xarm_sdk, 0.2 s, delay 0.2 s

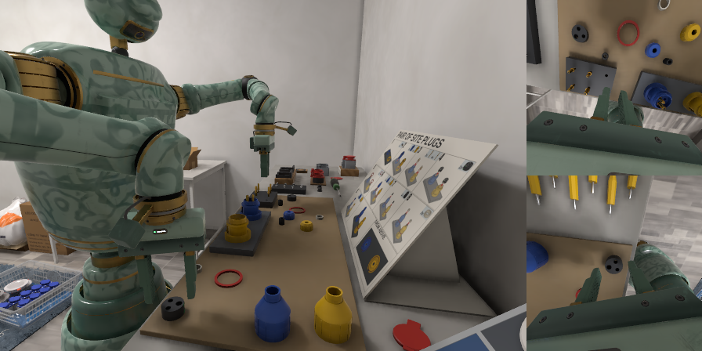R 369 -303 49, 1 0 -100, -94 -34 -1, 49. L 421 188 128, 1 -1 -100, 0 -100 1, 17. Camera 572 -614 303, -19 96 -22, 98 19 -1
right.set_servo_cartesian([368.5, -302.9, 48.7, -179.6, 0.0, -70.2])
right.set_gripper_position(376)
left.set_servo_cartesian([421.3, 188.4, 128.0, 179.4, -0.3, 0.2])
left.set_gripper_position(131)

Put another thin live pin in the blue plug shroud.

right.set_servo_cartesian([368.6, -303.0, 48.7, -179.6, -0.1, -70.2])
left.set_servo_cartesian([425.9, 248.2, 89.3, 179.9, 0.0, 0.3])
